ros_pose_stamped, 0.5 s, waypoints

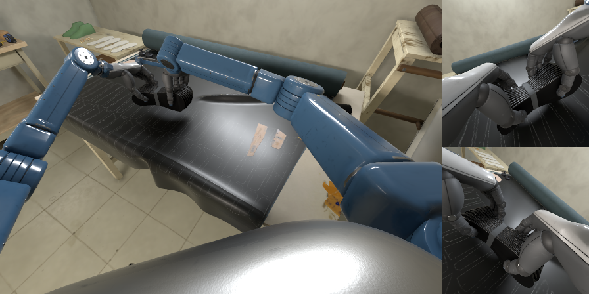R 930 12 105, 4 17 -98, 98 -20 1, 69, tips 21 18 177, 30 109 178, 6 108 178, -18 105 172, -38 121 157. L 976 115 112, -5 -40 -92, -80 56 -20, 67, tips 22 -25 176, 29 -116 180, 4 -111 179, -18 -115 173, -40 -146 147. Camera 139 -19 588, 64 -17 -75, -26 -97 0
right_pose: {position: {x: 0.9296, y: 0.0118, z: 0.1054}, orientation: {x: -0.772, y: -0.629, z: -0.070, w: 0.054}}
right_gripper: {position: 0.0691}
right_thumb: {thumb_x: 0.0206, thumb_y: 0.0177, thumb_z: 0.1767}
right_index: {index_x: 0.0301, index_y: 0.1088, index_z: 0.1780}
right_middle: {middle_x: 0.0064, middle_y: 0.1075, middle_z: 0.1783}
right_ring: {ring_x: -0.0184, ring_y: 0.1052, ring_z: 0.1724}
right_little: {little_x: -0.0381, little_y: 0.1211, little_z: 0.1566}
left_pose: {position: {x: 0.9756, y: 0.1152, z: 0.1117}, orientation: {x: 0.436, y: -0.877, z: 0.169, w: 0.115}}
left_gripper: {position: 0.0675}
left_thumb: {thumb_x: 0.0219, thumb_y: -0.0252, thumb_z: 0.1763}
left_index: {index_x: 0.0289, index_y: -0.1164, index_z: 0.1803}
left_middle: {middle_x: 0.0044, middle_y: -0.1115, middle_z: 0.1790}
left_ring: {ring_x: -0.0179, ring_y: -0.1149, ring_z: 0.1729}
left_little: {little_x: -0.0400, little_y: -0.1455, little_z: 0.1467}

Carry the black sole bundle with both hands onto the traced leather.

right_pose: {position: {x: 0.9168, y: 0.0436, z: 0.0565}, orientation: {x: -0.765, y: -0.638, z: -0.067, w: 0.056}}
right_gripper: {position: 0.0541}
right_thumb: {thumb_x: 0.0186, thumb_y: 0.0468, thumb_z: 0.1727}
right_index: {index_x: 0.0308, index_y: 0.0896, index_z: 0.1746}
right_middle: {middle_x: 0.0064, middle_y: 0.0986, middle_z: 0.1763}
right_ring: {ring_x: -0.0185, ring_y: 0.1001, ring_z: 0.1713}
right_little: {little_x: -0.0390, little_y: 0.1255, little_z: 0.1557}
left_pose: {position: {x: 0.9655, y: 0.1431, z: 0.0610}, orientation: {x: 0.432, y: -0.878, z: 0.170, w: 0.119}}
left_gripper: {position: 0.0529}
left_thumb: {thumb_x: 0.0199, thumb_y: -0.0582, thumb_z: 0.1693}
left_index: {index_x: 0.0289, index_y: -0.1163, index_z: 0.1801}
left_middle: {middle_x: 0.0064, middle_y: -0.0895, middle_z: 0.1730}
left_ring: {ring_x: -0.0178, ring_y: -0.1136, ring_z: 0.1728}
left_little: {little_x: -0.0400, little_y: -0.1458, little_z: 0.1470}
